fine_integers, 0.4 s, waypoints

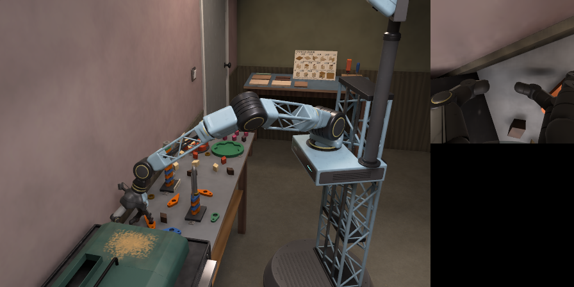R 980 216 60, 41 7 -91, -63 -70 -34, 47, tips 0 -36 158, 30 125 157, 0 34 160, -30 125 156. Base. Camera 708 1483 1017, -8 -90 -43, -99 10 -2
98035,21571,6042,-26546,10875,-5332,4676,0,-3637,15806,3034,12476,15698,0,3369,16024,-3034,12541,15625,0,0,0

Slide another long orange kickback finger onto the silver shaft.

97350,24658,6042,-26452,10883,-5374,4673,0,-3663,15830,3034,12476,15708,0,3355,16011,-3034,12412,15752,1,1,-4
